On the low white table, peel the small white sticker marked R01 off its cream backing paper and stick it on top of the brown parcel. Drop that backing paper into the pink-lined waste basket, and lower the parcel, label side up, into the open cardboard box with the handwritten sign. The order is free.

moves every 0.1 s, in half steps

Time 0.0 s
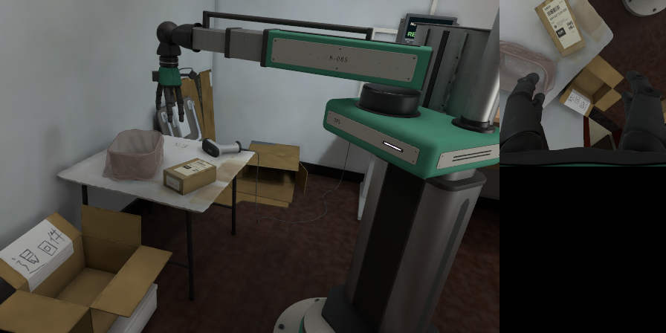C524 R436589547500600500546500411126t518426647i518574647m482574647r482426647e458528537

hold
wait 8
R500500500500502500500t500501500i500499500m500499500r500501500
R500500502502510504500t500509500i500491500m500491500r500509500
R500500506506518506500t500512500i500488500m500488500r500512500
R501498518510528510500t500511500i500489500m500489500r500511500
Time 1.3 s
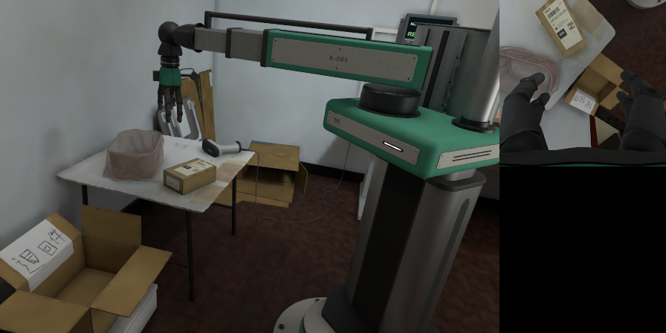C524 R435589548497600503537504407110t518437647i518563647m482563647r482437647e460528536

R497498532513538514500t500507499i500490499m500490499r500510499
R498496550513542518500t500505500i500489500m500489500r500511500
R496494564513542518500t500505500i500489500m500489500r500511500
R495492578511542520500t500506500i500488499m500488499r500512499
R491490590509542522500t500508500i500489495m500489495r500511495
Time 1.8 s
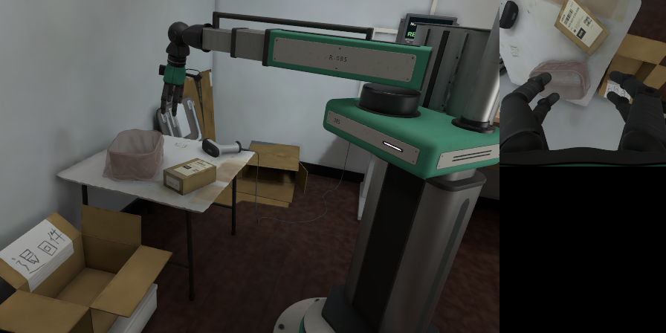C524 R434588566485597518496517402083t518447647i518546646m482546646r482454646e465528542

R492490600509540522500t500508500i500488490m500488490r500512490
R492488606507538522500t500509499i500487485m500487485r500513485
R492488608507538522500t500509495i500489489m500489489r500511489
R492486606507536522500t500509492i500490494m500490494r500510494
R492486606505534522500t500509488i500490498m500490498r500510498
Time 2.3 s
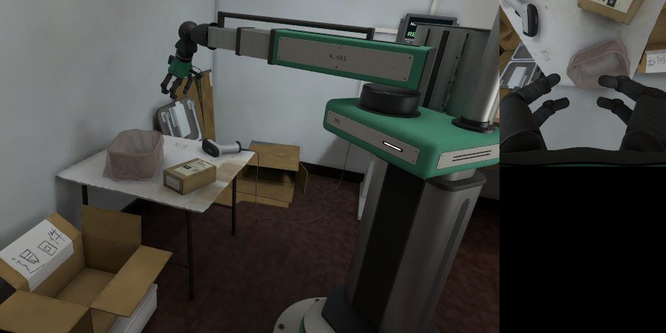C524 R432584596474591531458518411050t518462640i518527631m482527631r482473631e468528560

R492484608503532522500t500511488i500494499m500494499r500506499
R492484608503532524500t500510493i500495500m500495500r500505500
R492484606503530524500t500508497i500496500m500496500r500504500
R492482606503530524500t500508499
R492480606503530526500
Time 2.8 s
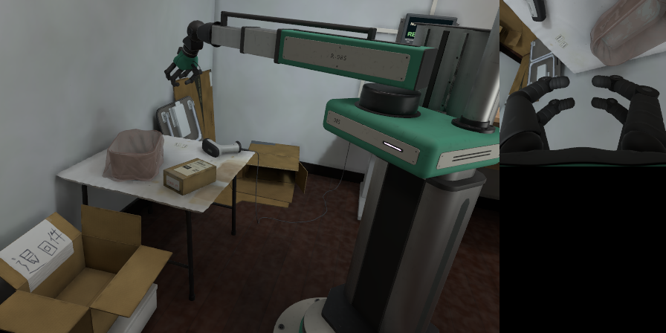C524 R429580626465584541431506428027t518477631i518520631m482520631r482480631e469528582

R492478606501530528500t500504500
R492478606499530528500t500501500
R492476604499532530500t500501499i500496498m500496498r500504498
R492472600499532534500t500502500i500499500m500499500r500501500
R493470592497532536500t500502499i500497499m500497499r500503499
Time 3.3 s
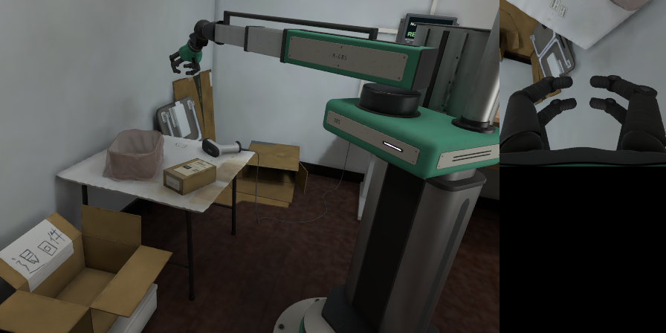C524 R427573655455573552414482452022t518480630i518518630m482518630r482482630e471528603

R495470582497530536500t500501501i500502501m500502501r500498501
R495468568495528536500
R496468554495526536500i500502501m500502501r500498501
R497470536495524532500
R499476520495518528500
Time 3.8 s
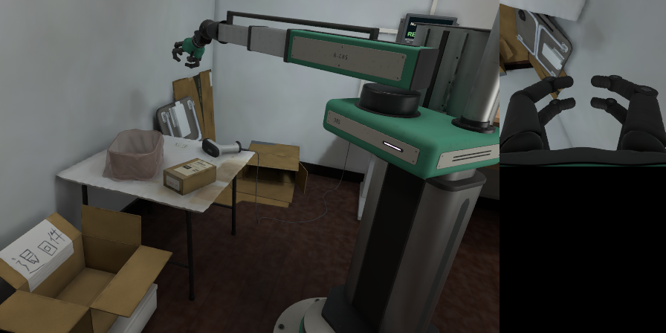C524 R426565670448559561416452475023t518480631i518519631m482519631r482481631e473528613

R500482508497512520500
R500486504498508512500
R500492500500504506500
hold
hold
hold
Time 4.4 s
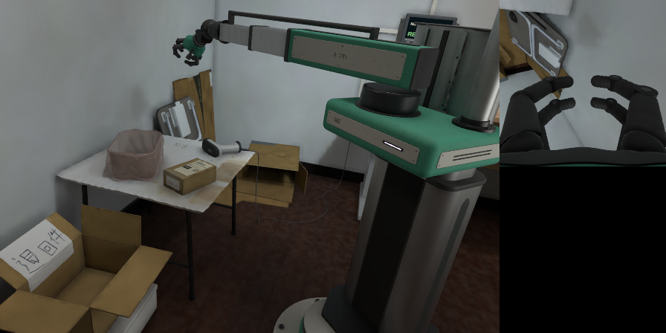C524 R426562671446556563419445480023t518480631i518519631m482519631r482481631e475528613

R500504500
R500508500
R500516500e500516500
R500524500e500524500
R500532500e500532500
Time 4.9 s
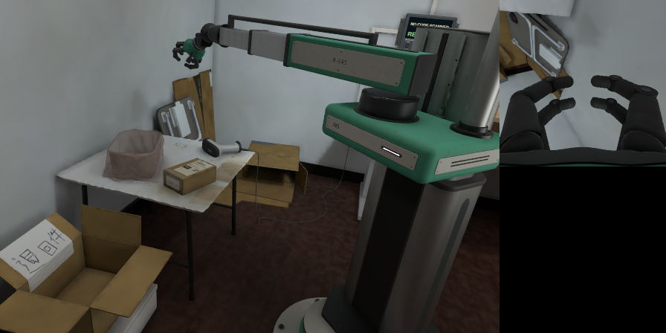C524 R426565671446556563419445479023t518480631i518519631m482519631r482481631e475531613

R500540500e498538500
R500546500e498542502
R500554500e496544502
R500556500e496544504
R500554500e496544502
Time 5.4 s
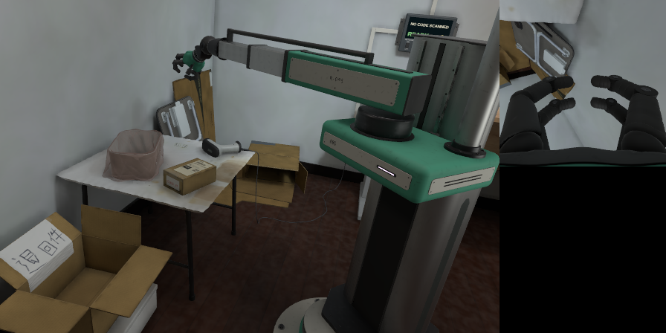C524 R426579671447557563418446480023t518480631i518519631m482519631r482481631e474543613

R500552500e498542502
R500550500e498544500
R500548500e500544500
R500548500e500542500
R500548500e500544500
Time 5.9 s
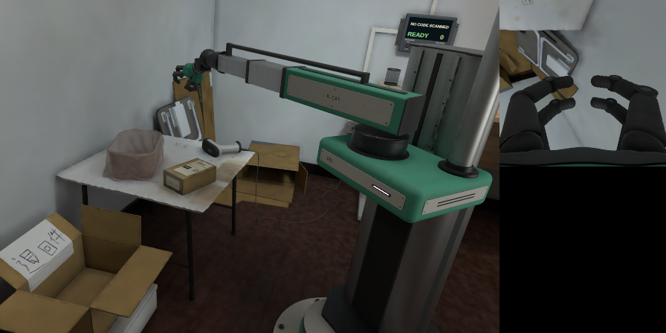C524 R426592671447557563418446480023t518480631i518519631m482519631r482481631e474555613

R500548500e498544500
R500548500e498544500
R500550500e498542502
R500550500e498544502
R500550500e498544502
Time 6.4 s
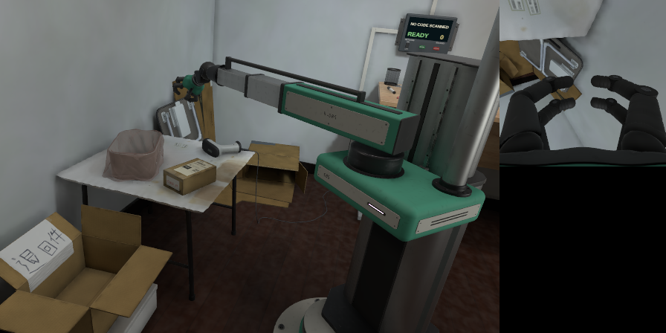C524 R426604671447557563418446480023t518480631i518519631m482519631r482481631e474568613

R500550500e498544500
R500552500e498544502
R500550500e498544502
R500548500e500544500
R500548500e500544500
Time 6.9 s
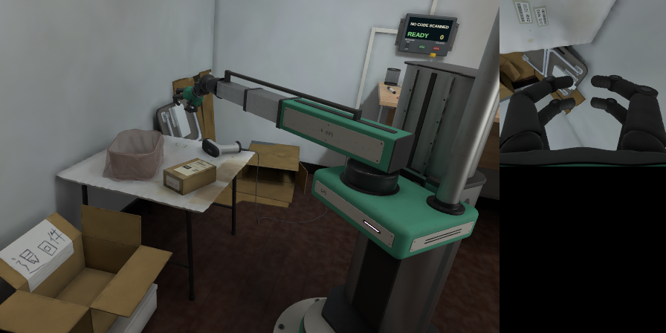C524 R426617671447557563418446480023t518480631i518519631m482519631r482481631e474580613

R500550500e498544502
R500548500e498542500
R500548500e498544500
R500550500e498544502
R500550500e498544502
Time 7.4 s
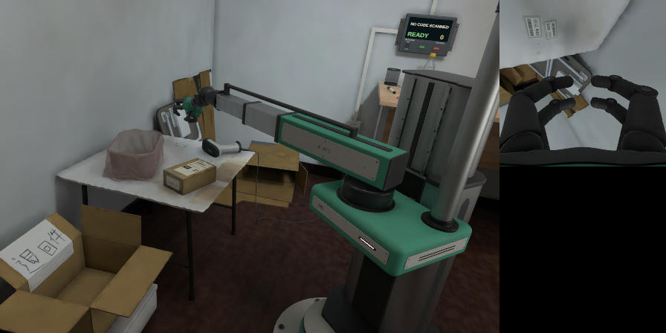C524 R426629671447557563418446480023t518480631i518519631m482519631r482481631e474593613

R500546500e500544500
R500540500e502544498
R500532500e502538498
R500522500e500524500
R500512500e500512500
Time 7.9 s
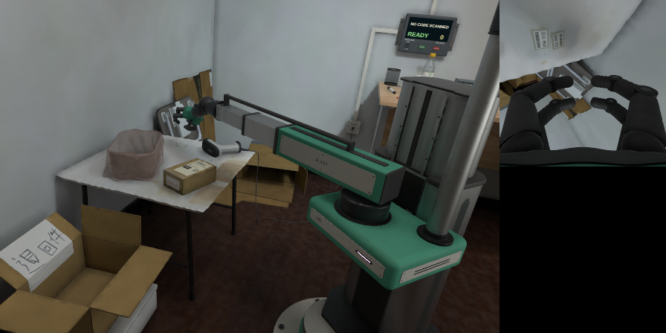C524 R426637671446555563419445479023t518480631i518519631m482519631r482481631e475603613

hold
hold
R498514502494500494500
R498530502486500489500
R494544506477500483500
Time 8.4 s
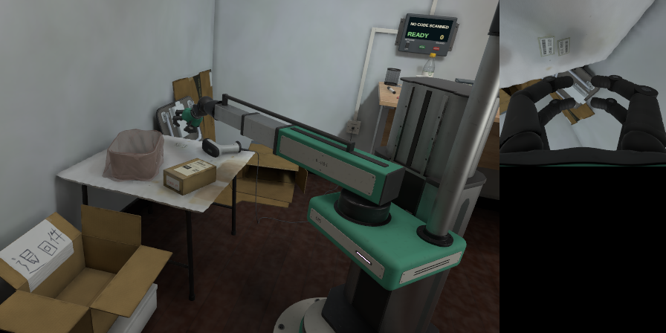C524 R425643671450563559416448483023t518480631i518519631m482519631r482481631e473604615

R490554510473500477500
R485556515471500473500
R485554515469500473500
R483548517469500473500
R483542519469500473500
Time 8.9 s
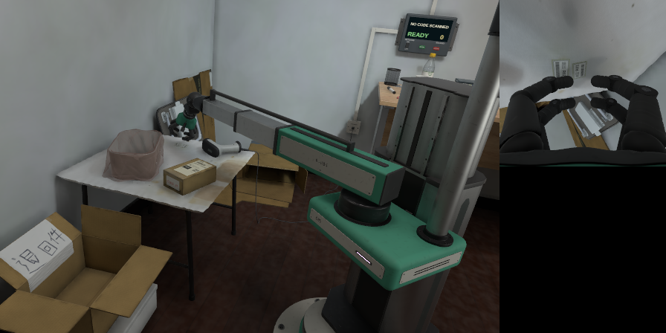C524 R422657675468587538406467495023t518480631i518519631m482519631r482481631e459604631

R483538517469500473500
R485532517469500473500
R488526512469500473500
R492518510471500475500
R496512506475500479500
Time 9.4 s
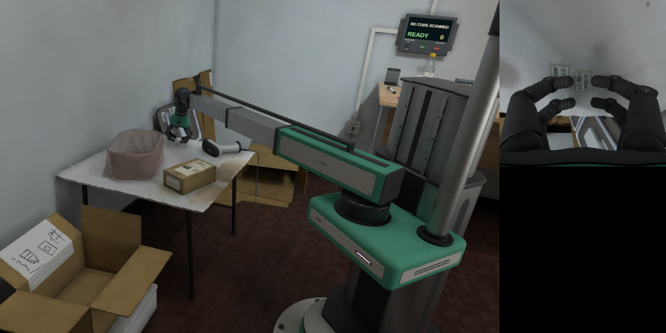C524 R419664677489598514401488501023t518480631i518519631m482519631r482481631e442604650

R498506502477500481500
R498502500483500487500
R498500502490500490500
hold
hold
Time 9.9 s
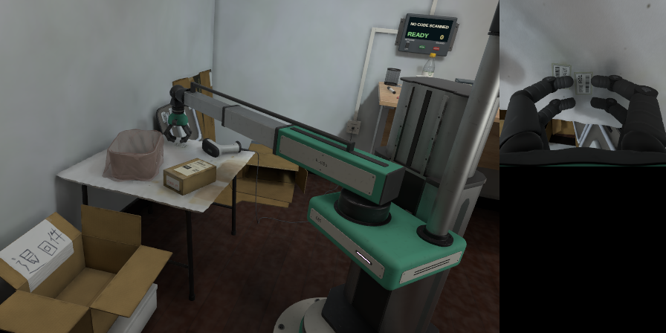C524 R419665677500600500400500502023t518480631i518519631m482519631r482481631e435604658

hold
R498502500500502500500
hold
R498500500
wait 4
R500500500
R500502500
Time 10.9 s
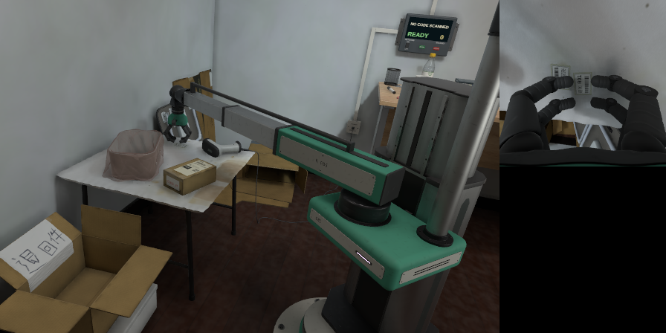C524 R419665677500600500400500503023t518480631i518519631m482519631r482481631e435604658

R500504500
R500506500
R500508500
R500508500
R500508500
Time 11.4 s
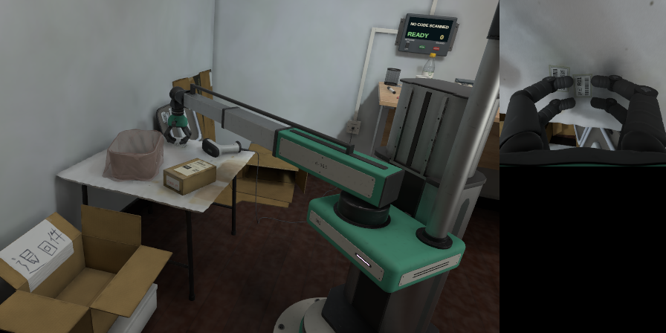C524 R419667677500600500400500503023t518480631i518519631m482519631r482481631e435606658

R500508500
R500510500
R500510500
R500510500
R500508500
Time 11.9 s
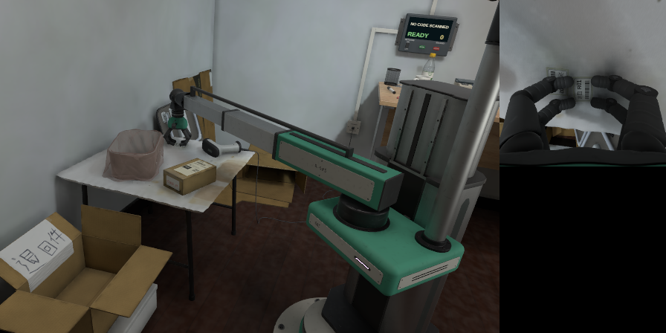C524 R419670677500600500400500503022t518481631i518519631m482519631r482481631e435608658

R500508500
R498510500
R500504500
Ri500501502
Rm500501502
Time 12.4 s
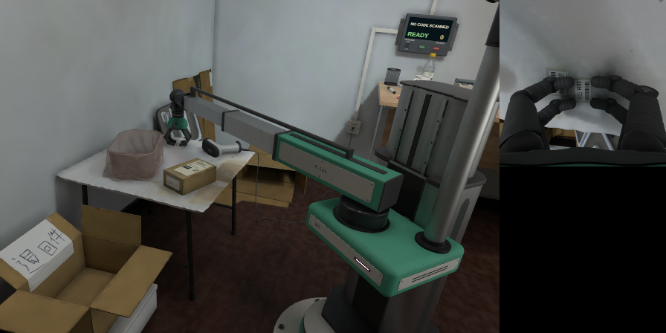C524 R419670677500600500400500503021t518482629i518519629m482518629r482482629e435609658

Rr500498502
Rt500498503i500502503m500502503
Rr500498503
hold
Rt500499501i500501501m500501501r500499501
Rt500501500i500497499m500497499r500503499
R498504502t500503500i500495499m500495499r500504499
Rt500503500m500495499
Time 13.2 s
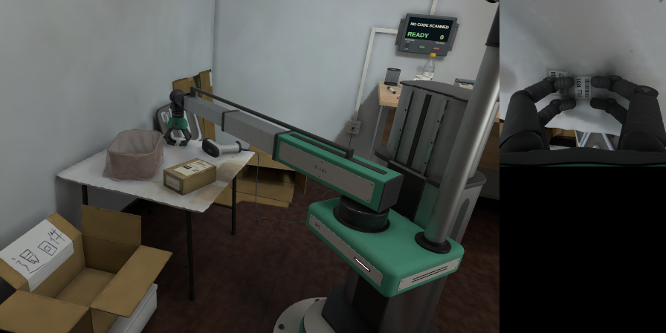C524 R419670677500600500400500503020t518482629i518518629m482518629r482482629e435609658

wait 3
R498502500
R498492500e500490500
R500476502e500474500
R500458500i500496498r500505498e500462500
R500446500t500503498e500456500
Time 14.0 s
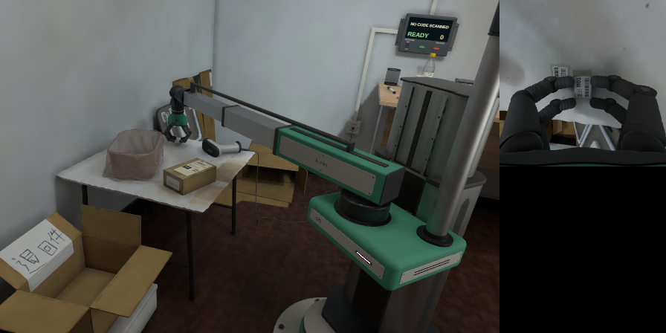C524 R419664677500600500400500503020t518482631i518518630m482518630r482482630e435604658

R500440500e500456500
R500442500e500456500
R500444500i500499500e500456500
R500500500e500492500
Re500520500
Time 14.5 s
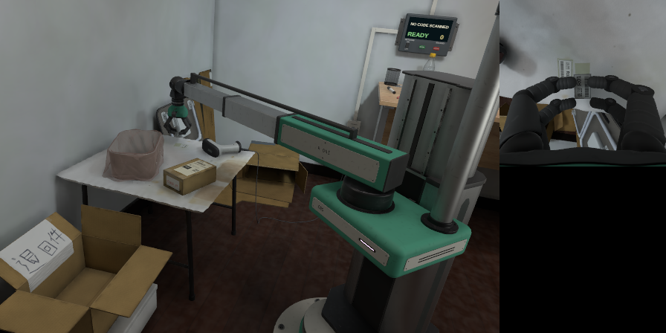C524 R419657677500600500400500503013t518485629i518514628m482518630r482482630e435594658

hold
hold
hold
hold
R500494500t500499502i500502502m500498500r500502500
R500480500e500480500
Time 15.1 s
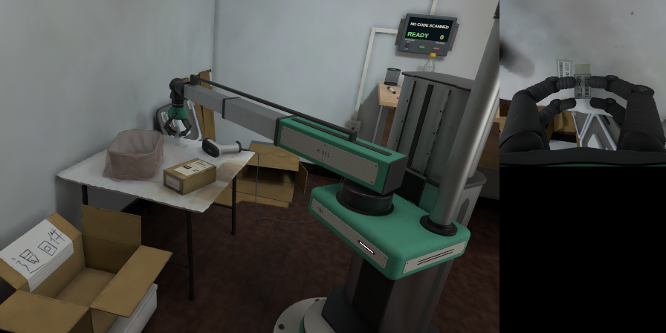C524 R419657677500600500400500503015t518484630i518515629m482518631r482482631e435596658

R500466500m500498500e500466500
R500462500i500501501r500503500e500462500
R500468500m500497500e500468500
R500484500
Rr500503499
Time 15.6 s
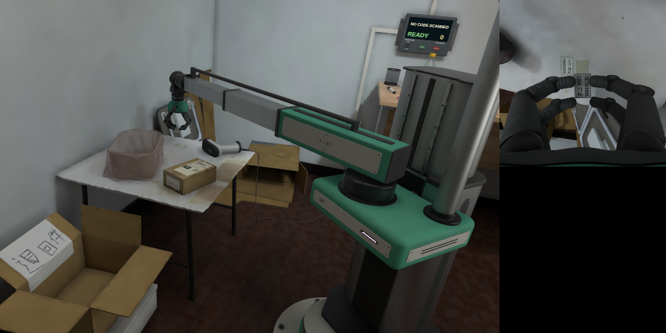C524 R419649677500600500400500503016t518484631i518516631m482518632r482482632e435588658

hold
Rm500496498r500504498
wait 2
R500500500506506506500m500496497r500504497
R502498498515514513500
R504494494521522521500m500495497r500505497
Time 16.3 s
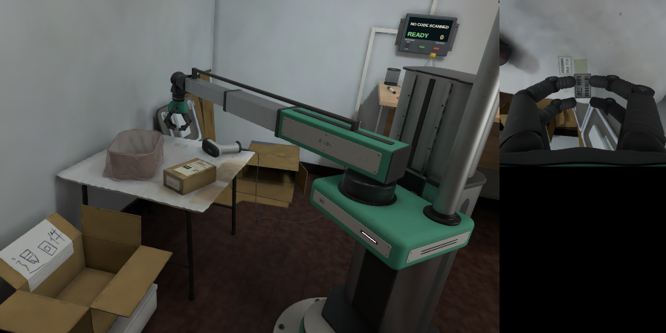C524 R419649677496600506400495508016t518484631i518516631m482518631r482482631e438588655

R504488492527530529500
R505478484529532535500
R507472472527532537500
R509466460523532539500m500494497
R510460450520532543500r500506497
